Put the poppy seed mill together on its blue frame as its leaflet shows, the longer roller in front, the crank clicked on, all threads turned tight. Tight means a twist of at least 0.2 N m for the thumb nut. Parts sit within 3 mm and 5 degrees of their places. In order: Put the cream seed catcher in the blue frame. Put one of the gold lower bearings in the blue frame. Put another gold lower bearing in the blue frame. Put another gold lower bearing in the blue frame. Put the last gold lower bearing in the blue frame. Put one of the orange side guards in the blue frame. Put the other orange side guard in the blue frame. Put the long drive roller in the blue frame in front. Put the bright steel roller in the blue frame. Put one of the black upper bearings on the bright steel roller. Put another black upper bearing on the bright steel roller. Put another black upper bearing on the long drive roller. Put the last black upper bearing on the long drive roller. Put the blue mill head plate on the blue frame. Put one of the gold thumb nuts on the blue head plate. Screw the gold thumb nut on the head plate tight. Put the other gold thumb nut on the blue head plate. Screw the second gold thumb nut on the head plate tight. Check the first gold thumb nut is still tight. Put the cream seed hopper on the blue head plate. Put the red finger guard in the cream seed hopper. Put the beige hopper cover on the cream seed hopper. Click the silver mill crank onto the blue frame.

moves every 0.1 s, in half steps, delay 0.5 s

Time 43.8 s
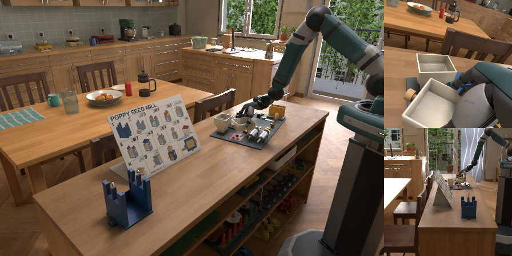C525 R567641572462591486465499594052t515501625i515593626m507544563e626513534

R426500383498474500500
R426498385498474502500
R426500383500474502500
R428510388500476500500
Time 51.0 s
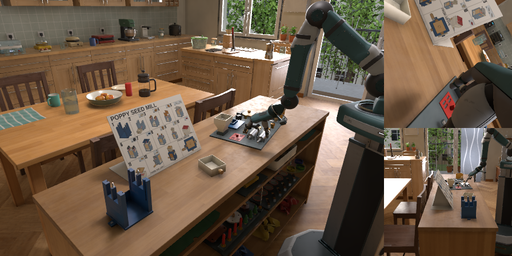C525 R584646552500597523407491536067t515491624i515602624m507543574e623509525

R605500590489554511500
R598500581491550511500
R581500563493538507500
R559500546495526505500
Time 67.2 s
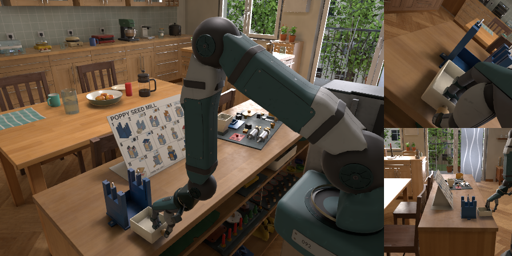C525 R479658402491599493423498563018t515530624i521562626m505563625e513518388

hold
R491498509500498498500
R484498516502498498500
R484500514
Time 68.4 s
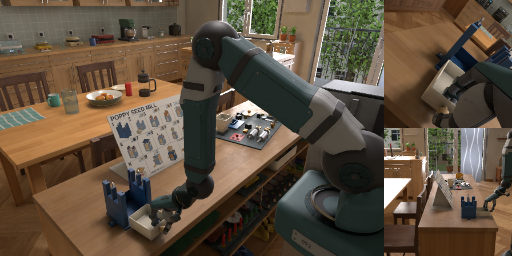C525 R477659407492600497421496561018t515530624i521562626m505563625e513520390

R493500509500500500500
R491500509
R491500509
R495498507
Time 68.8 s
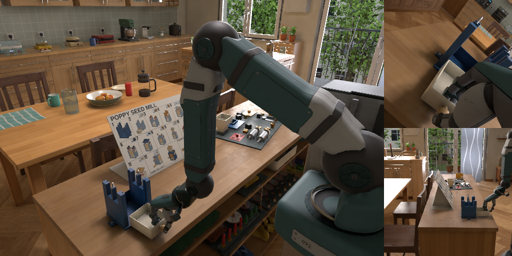C525 R477659408492600497421495562018t515530624i521562626m505563625e513520390

hold
Rt503516495
R502500500500500500500
hold
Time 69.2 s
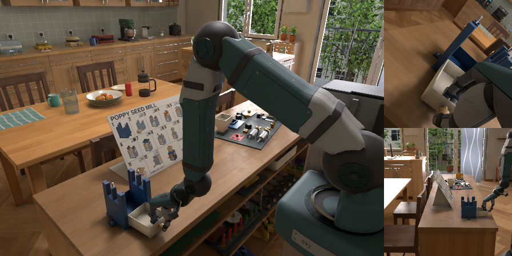C525 R476659410493600497421496562018t515530624i521562626m505563625e513520391

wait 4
R494500497
R487500494
R478500501500500502500
R470500514
R462500527500500500500
R457500535
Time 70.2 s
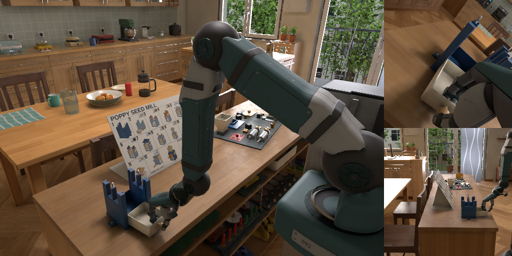C525 R475659410493600497421496562018t515530624i521562626m505563625e513520391

R455500536502500500500
R457500537
R464500532
R471500524
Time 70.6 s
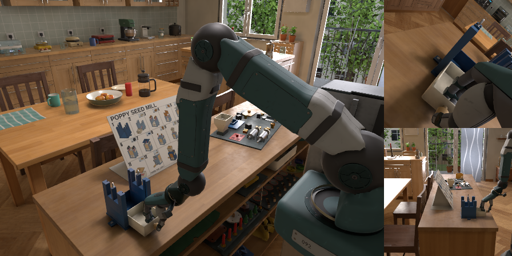C525 R471659411492600497421495562018t517530624i521562626m505562625e512521390

R482500518
R489500511500500500500
hold
hold
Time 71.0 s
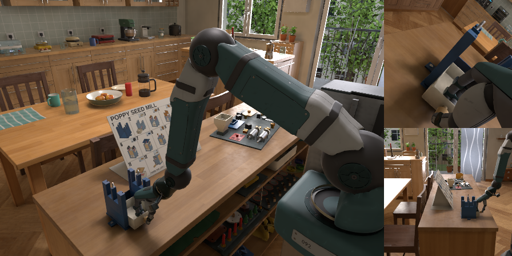C525 R461660419492600497421496562018t517530624i521562626m505562625e511524392

R502498500
hold
R500500500t500512497i499490497m500497499
Rt500504499i500497499m500499500
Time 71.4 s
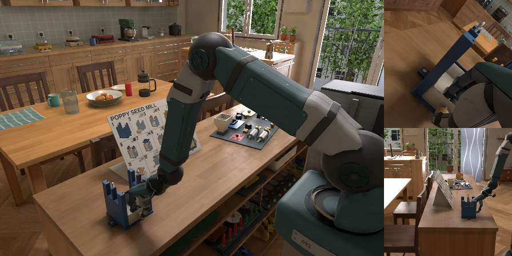C525 R457660423493600497422496562018t517529624i521562626m505562625e511526393

Rt500499500i500501500m500501500
Rt500497500i500503500m500503500
Rt500495500i500505500m500505500
Rt499493500i500509499m500508500
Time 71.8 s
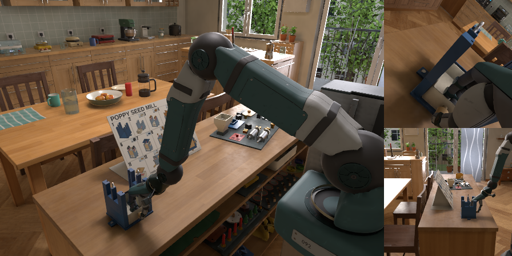C525 R457660423493600498422496562018t517530624i521562626m505562625e511526393

Rt499496500i500506500m500506500
Rt499499500i500503500
R500496500
R500482500
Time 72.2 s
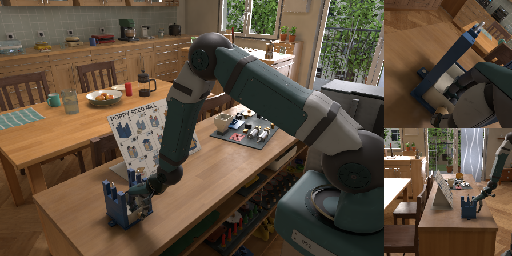C525 R457660423493600498422496562023t517527624i521565626m505564625e511526393

R502464498t499500500
R504444497
R505428495
R507416495
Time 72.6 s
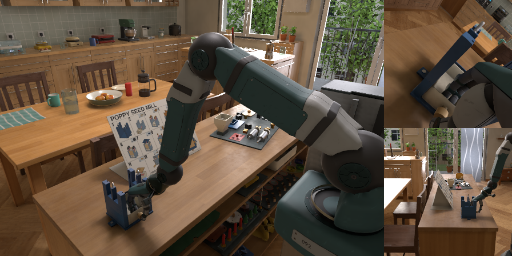C525 R457660423493600498422496562034t516522624i521572626m505571625e511526393

R507408493
R507410493
R507418493
R507434495
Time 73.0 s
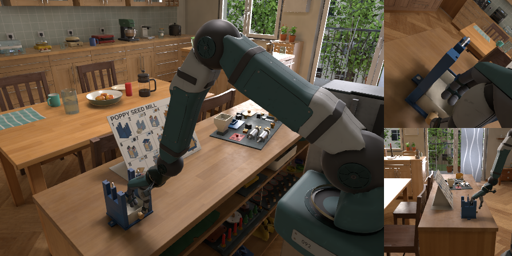C525 R457650423492600498422495562034t515522624i521572626m505571625e514520391

R503454496
R500476498
hold
hold
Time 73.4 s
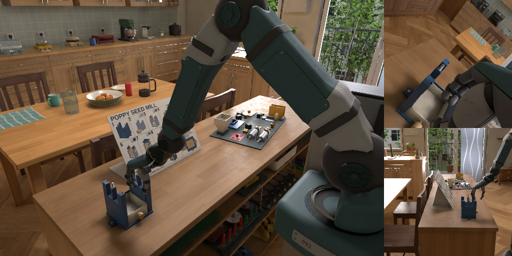C525 R459631422492600498422495562034t515522624i521572626m505571625e523505385

hold
hold
hold
hold
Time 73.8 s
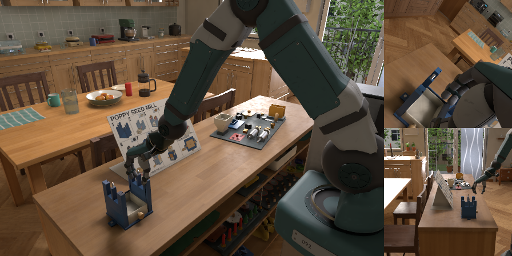C525 R460622421492600497422496562034t515522624i521572626m505571625e529498380

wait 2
R505496523496510501500
R512494550492520503500
R518490577488530502500
R522488598485536504500
R526486610485542506500
R531486617485544508500
R533486619485544508500
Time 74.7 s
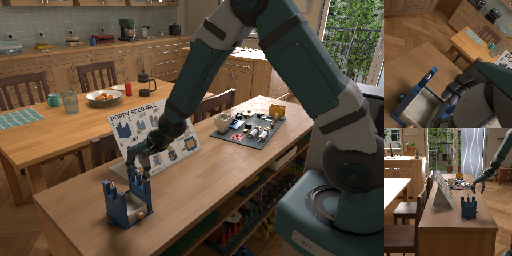C525 R460622424491600496425496566034t515522624i521572626m505571625e530498381

R533486619485542508500
R530486609487538506500
R528488596489532507500
R523490574491526505500
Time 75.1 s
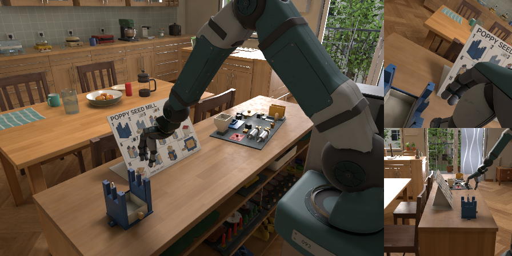C525 R464619445485598488447503585034t515522624i521572626m505571625e532500388

R516494550496518503500
R509496527
R505500509500502500500
hold
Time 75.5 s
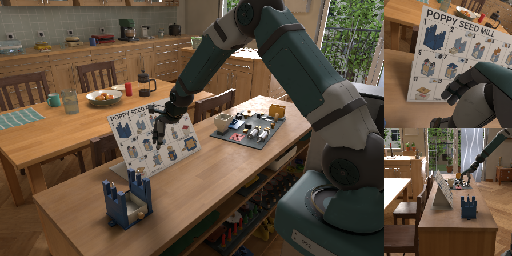C525 R470616469475595482474511596034t515522624i521572626m505571625e535505398

hold
hold
Rt500497501i500504501m500496498
Rt500486502i498516502m500483487
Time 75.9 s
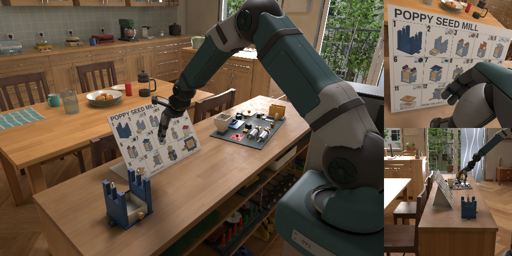C525 R472615478471594482485514598034t515522624i521572626m505571625e536508403

Rt500475501i496527500m501474469
Rt500471498i495527497m501478460
Rt500480496i496517496m501491469
Rm501499481
Rm501500492
Rm500500496
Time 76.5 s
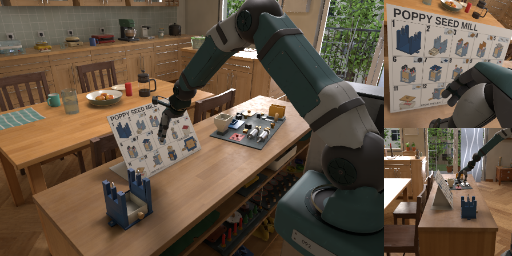C525 R473615478471594482485514598039t515517626i521578627m505564621e536508403

Rt500499500
Rm500500499
hold
B498500500
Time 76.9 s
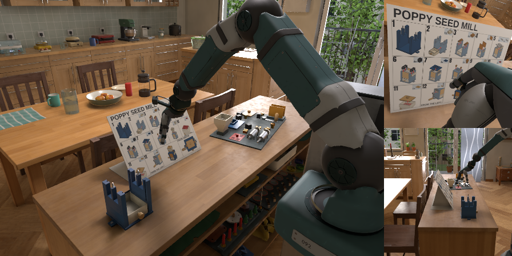C525 R473615478471594482485514598070t515490623i515605624m506544579e536508403

B493500501
R500500500 B484500504
B475500507
B466500510
B459499513
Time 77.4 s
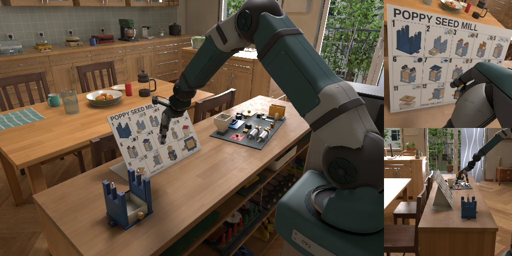C525 R473615478471594482485514598072t515488623i515606624m506544575e536508403

B452499514
B446499514
B440499516
B436499518
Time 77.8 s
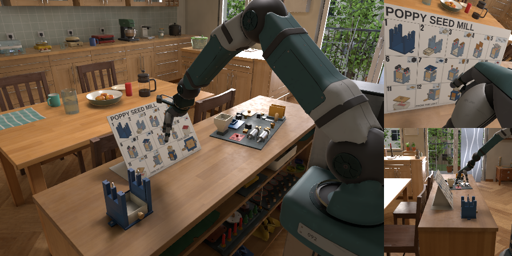C525 R477615483472594482483514598072t515488623i515606624m506544574e540508407

B433499518
B432499519
B431499520
B432499520
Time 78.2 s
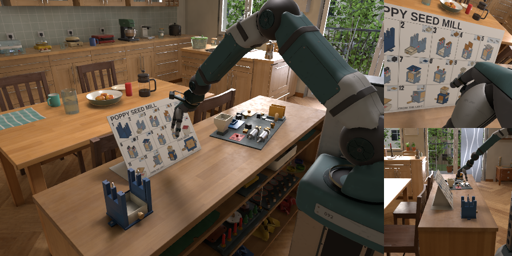C525 R486615494472594480479514597072t515488623i515606624m506544574e552508421

B434499519
B437499518
B440499517
B445499515
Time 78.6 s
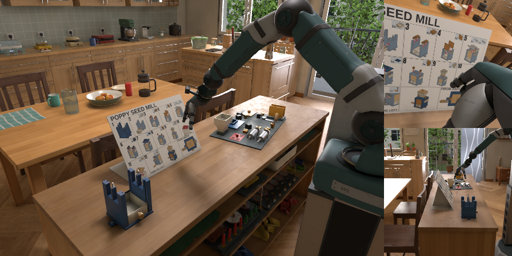C525 R498615511474594479473514595072t515488623i515606624m506544574e568508441

B452499513
B459499511
B467500509
B475500506
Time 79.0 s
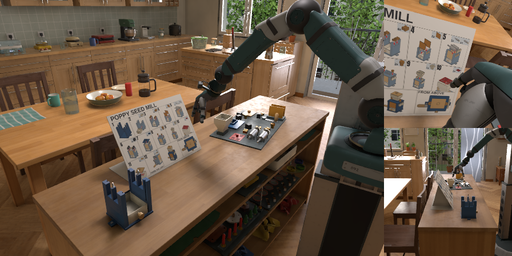C525 R509615527475594477468514594072t515488623i515606624m506544574e583508462

B484500505
B493500502
B499500496
B500500485
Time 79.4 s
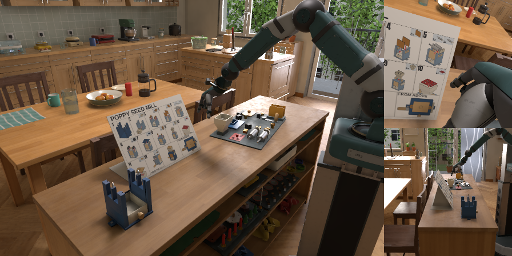C525 R515615539476594476464514592072t515488623i515606624m506544574e593508478

B500500471
R503500504 B500500459
B500500449
B500500439
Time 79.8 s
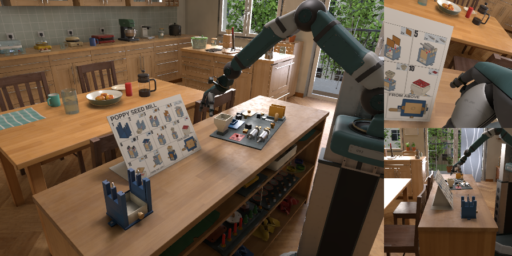C525 R518615543476594476463514592072t515488623i515606624m506544574e596508484

B500500432
R502498502 B500500428
B500500426
B500500425
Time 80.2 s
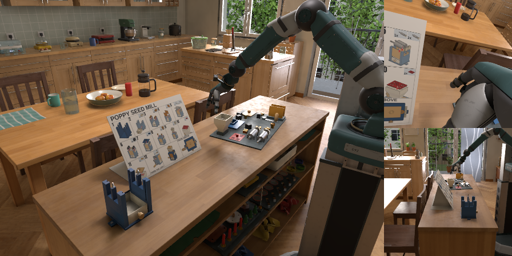C525 R527615556474594479473514595072t515488623i515606624m506544574e599508488

B500500427
B500500432
B500500439
R500500498 B500500447
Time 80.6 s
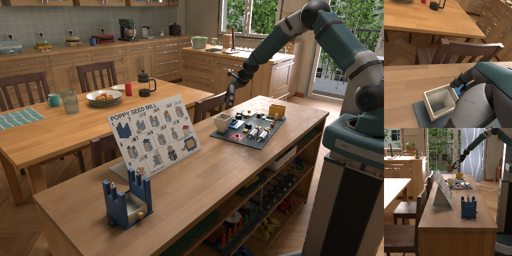C525 R551615580470594484493514599072t515488623i515606624m506544574e607508498

B500500457
R498500500 B500500469
B500500482
hold
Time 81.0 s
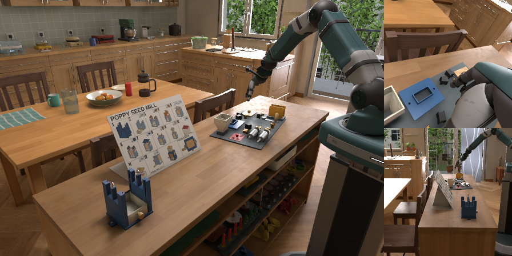C525 R581615599467594491515514598072t515488623i515606624m506544574e618508507

R498500498
hold
R500500500
hold
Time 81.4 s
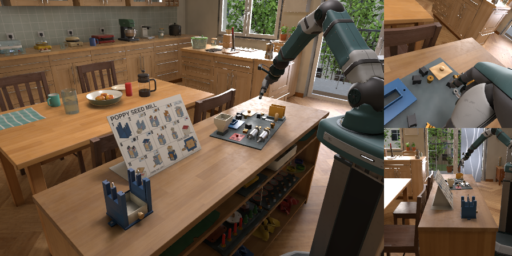C525 R598615606466594495526514595072t515488623i515606624m506544574e625508511

hold
R500524500t500504501i500498501
R500552500t500517502i500489502
R500580502t500516501i500489501
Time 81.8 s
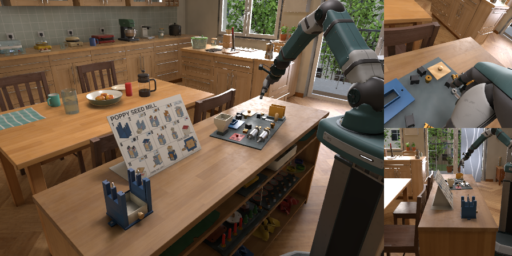C525 R598615606466594495526514595072t515488623i515606624m506544574e626508511

R500598502t500512500i500487500
R500602500t500510500i500489500
R502594500t500514500i500487500
R502574500t500513500i500488500
R502552500t500510500i500488500
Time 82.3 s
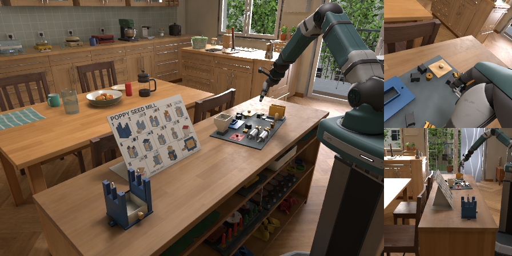C525 R598620606466594495526514595064t515494624i515601625m506544574e625511514

R500526500t500502500i500496500
Rt501515497i501484497m500500497
Rt500500499i500497500m500500499
Rt501514497i501484497m500500499
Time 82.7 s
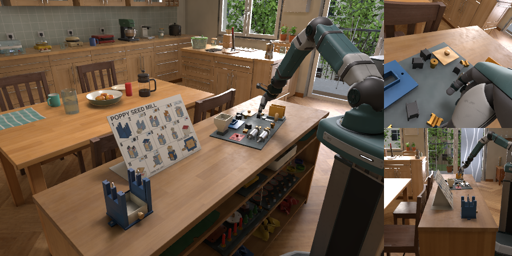C525 R598642607467594495526514595038t515511625i515584625m506544574e623524522

Rt499495501i499505501m500500502
Rt500496501
R506512501
R518534502
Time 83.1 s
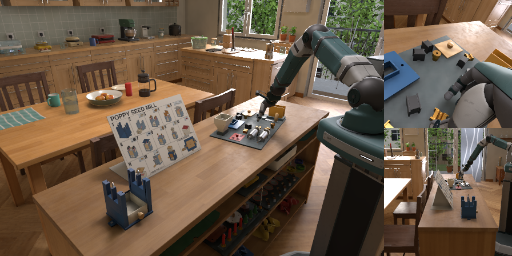C525 R598649606466594495526514595021t515522624i516572625m506544574e623529524

R520550503500502498500
R516554504
R508546501
R504536501
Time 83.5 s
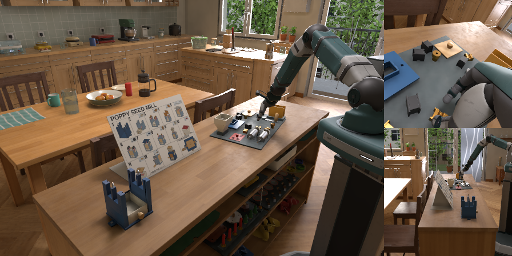C525 R598649607466594495526514595017t515525624i515569625m506543574e623529524

R502524498
hold
hold
hold
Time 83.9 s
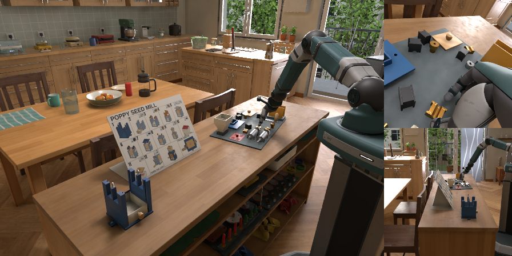C525 R602658607467594495527514595021t515522624i515572625m506543574e624536528

Rt500505500i500496500
hold
hold
Rt500504500i500495500
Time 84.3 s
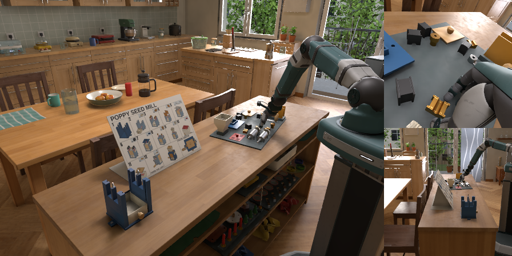C525 R602663607467594496527514595020t515522624i515571625m506543574e624540529

hold
Rt500503500i500495500
Rt500498500i500494500
Ri500494500
Ri501493499
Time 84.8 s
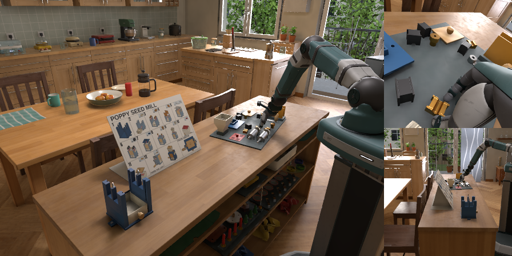C525 R602663607467594496527513595015t515527624i515570625m506543574e624540529

R498504498t500501500i500496499
Rt500506499i500494498m500500499
Rt501510498i501491497m500500497
R500490500t501511498i502490497
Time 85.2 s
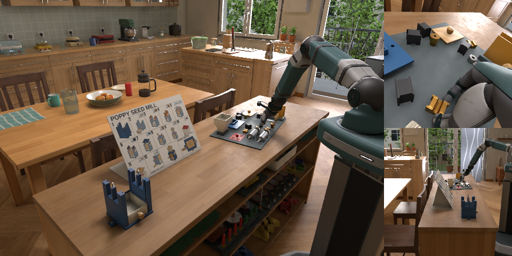C525 R602663607467594496527513595011t515529624i515566626m506543574e624540529

R503470504m500500497
R516464520500502500500t500507498i501493498m500500497
R533478539500508500500t500504499i500496499m500500497
R537500543500508500500t500505499i500495499m500500497
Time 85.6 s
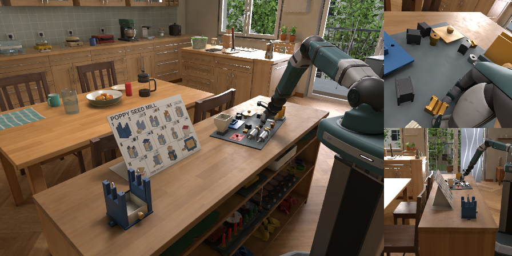C525 R602663607467594496527514595010t515527624i515562625m506544574e624540529

R523522527t501506498i501494498m500500497
R511526511500502500500t500507498i501492498m500500497
R506522503t500508498i501491497m500500497
R502512500t501510498m500500497
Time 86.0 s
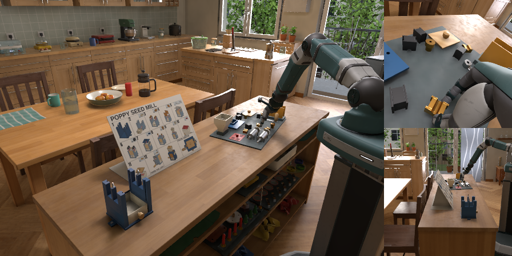C525 R605658610467594496529514595010t515528624i516562625m507544570e625537528

R500504500i502490497
Rm500501498
hold
hold
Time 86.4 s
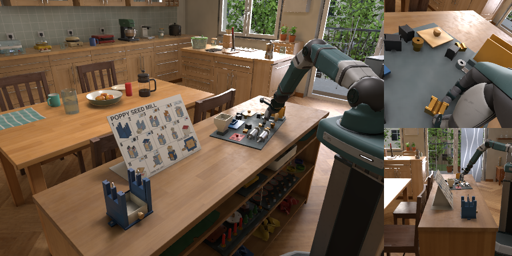C525 R609662615467594497532514594010t515528624i515562625m507544566e628543530

R500500502499490494500
R497500504496478485500
R496500503495466479500
R493500505495456475500
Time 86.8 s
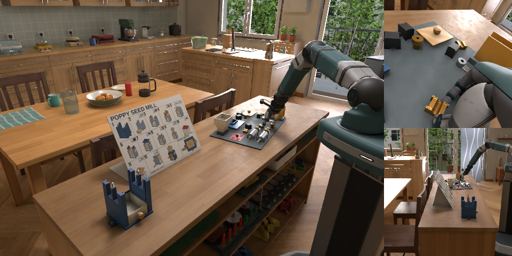C525 R609663615467594497532514594010t515528624i516562625m507545563e628545531

R493500505498452471500
R494500503500450472500
R492500503504448472500
R492502501506448472500
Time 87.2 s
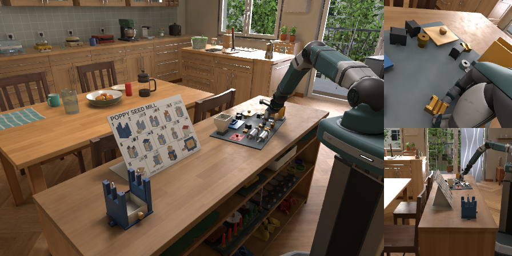C525 R609663616475596492522514597010t515528624i516562625m507545563e628545531

R492502501508448473500
R492502499510448473500
R492502497512448473500
R490504497516450474500
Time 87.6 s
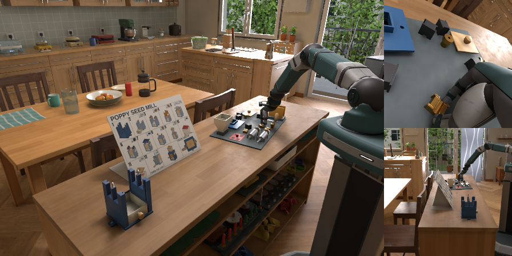C525 R609663617500599486488514598010t516528624i516562625m507545563e626548531

R491504495519452474500
R493504493524454473500
R495506493528456473500
R497506492532458474500
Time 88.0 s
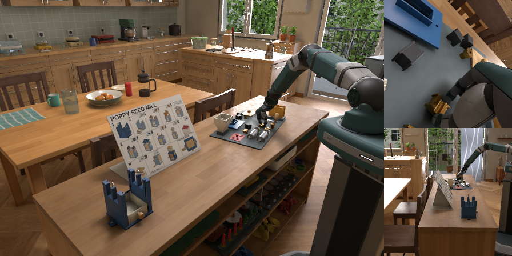C525 R609663617524597498453514587010t516528624i516561625m507545563e624548531

R497506492534464474500
R497506494533470478500
R499506494527478481500
R501506494520486486500
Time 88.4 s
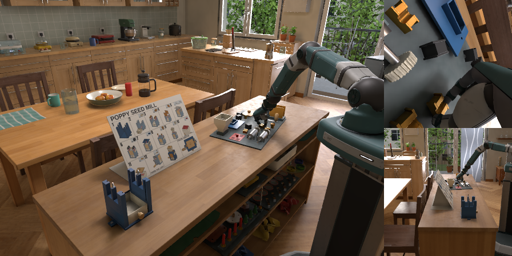C525 R608663617539589525427513568010t516528624i516561625m507545563e622546530

R500504498511492493500
hold
hold
Rt501508498i501494498
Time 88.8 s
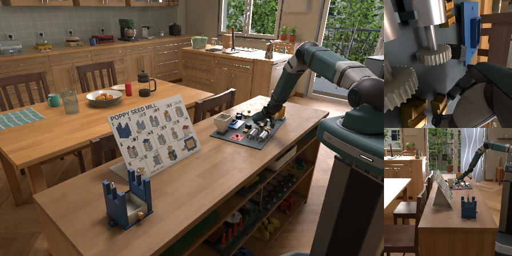C525 R607664617544571555415513550010t516528624i516561625m507545563e620546530

Rt500503499i500498499
Rt500499500i500501500
Rt500497500i500503500
Rt500495500i500505500
Rt500494500i500509501m500499505
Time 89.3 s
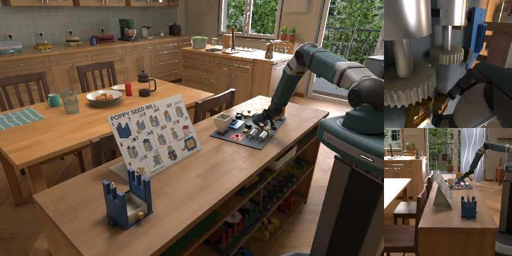C525 R607664617544565562413514546010t516528624i516561625m507545563e620547530

R500500500t500497500i500511501m500499504
Rt499500500i500511501m500499505
R500502500498502502500i499510501m500500506
R500500502491506505500m500500506
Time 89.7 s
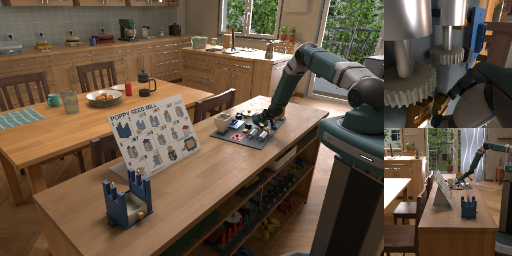C525 R607664617544565562413514547013t516526624i516562625m507545563e620547530

R499498504485510510500i499508501m499500505
R499498506480516514500i500506501
R501498506476518515500m500500501
R501498506478516511500
